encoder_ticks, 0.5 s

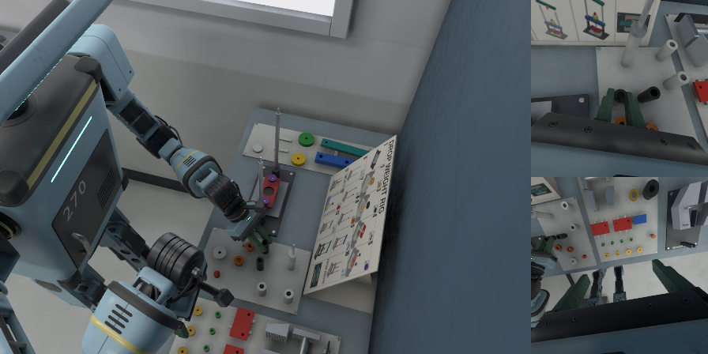R joints 91 45 -74 116 91 -102 71, 387 -192 312, 0 0 -100, 0 -100 0, 110. L joints 17 15 -33 102 7 -62 17, 472 105 40, 63 -23 -74, -35 -94 0, 20. Torso joints 519. Base. Camera 593 -460 1182, -12 57 -81, 98 22 1
3086,2556,1200,3365,3086,887,2853,110,2245,2220,1674,3211,2129,1348,2241,20,519,0,0,2048

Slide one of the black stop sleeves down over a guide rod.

3086,2555,1200,3365,3086,887,2853,110,2264,2269,1673,3346,2226,1244,2191,10,519,0,0,2048
